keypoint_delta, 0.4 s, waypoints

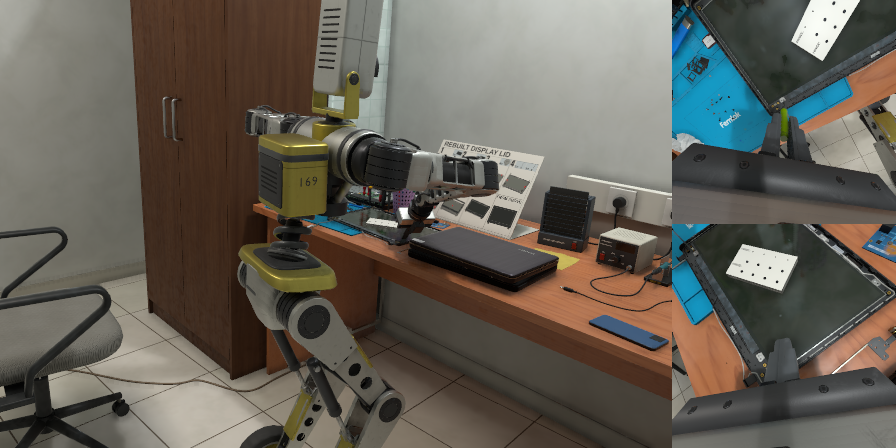R 241 548 1727, -20 77 61, 95 1 30, 0. L 40 450 1897, -2 100 2, -4 2 -100, 10. Base. Camera 1320, 1 29 96, 100 -4 0

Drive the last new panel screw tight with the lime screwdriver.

R500502500501501499501501499 L500504501501501510501501490
